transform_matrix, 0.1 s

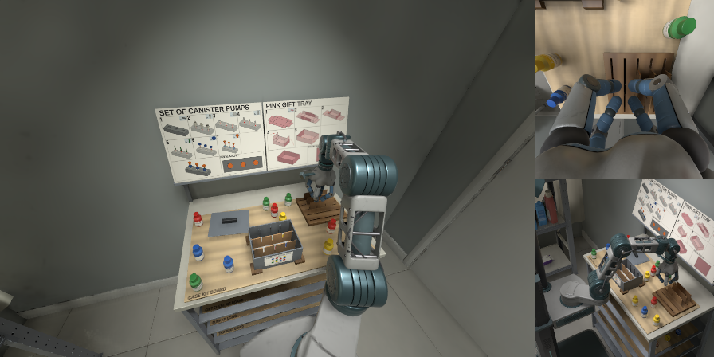R 568 -220 144, 0 1 -100, 72 -70 -1, 23, tips 0 -21 157, 21 0 158, 0 21 157, -21 0 157. Base. Camera 25 143 705, 78 -18 -60, -22 -97 0
matrix: 0.696 0.718 -0.005 0.568 0.718 -0.696 0.010 -0.220 0.004 -0.011 -1.000 0.144; gripper: 0.023; thumb: 0.000 -0.021 0.157; index: 0.021 0.000 0.158; middle: 0.000 0.021 0.157; ring: -0.021 0.000 0.157
base: 0.000 0.000 0.000

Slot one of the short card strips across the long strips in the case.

matrix: 0.696 0.718 0.002 0.591 0.718 -0.696 0.003 -0.255 0.004 -0.001 -1.000 0.130; thumb: 0.000 -0.021 0.158
